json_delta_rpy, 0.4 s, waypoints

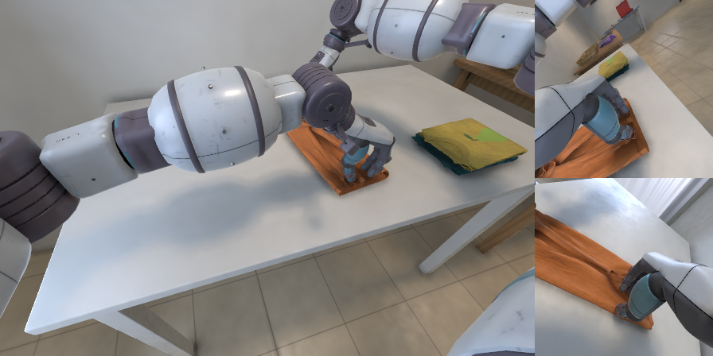R 764 -516 847, -3 -16 -99, 16 97 -16, 30, tips 21 33 154, 30 83 154, 6 83 155. L 477 -430 838, -2 -12 -99, 16 98 -12, 30, tips 21 -33 153, 30 -83 154, 5 -83 155. Base. Head -30 46. Camera 250 -40 1221, 60 -35 -72, -50 -86 0

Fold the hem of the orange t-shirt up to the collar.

{"right": {"position": {"x": -3.7, "y": -25.2, "z": 3.2}, "rotation": {"roll": -0.8, "pitch": -0.1, "yaw": 0.1}, "thumb": {"thumb_x": 0.2, "thumb_y": -0.1, "thumb_z": 0.0}, "index": {"index_x": 0.0, "index_y": 0.5, "index_z": 0.0}, "middle": {"middle_x": 0.0, "middle_y": 0.1, "middle_z": 0.0}}, "left": {"position": {"x": -2.3, "y": -14.7, "z": 1.8}, "rotation": {"roll": -2.2, "pitch": 0.6, "yaw": 0.0}, "thumb": {"thumb_x": 0.2, "thumb_y": 0.1, "thumb_z": 0.0}, "index": {"index_x": 0.0, "index_y": -0.1, "index_z": 0.0}, "middle": {"middle_x": 0.0, "middle_y": 0.3, "middle_z": 0.0}}}
